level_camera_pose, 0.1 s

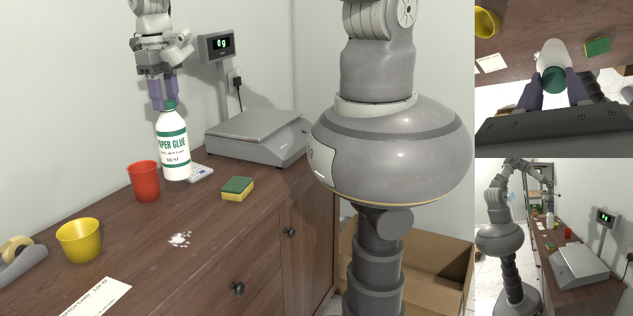R -185 210 850, 0 100 -1, 56 1 83, 38. Camera 525, -3 39 92, 100 9 0
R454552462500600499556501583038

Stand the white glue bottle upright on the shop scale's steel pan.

R462548479500600499547501588028
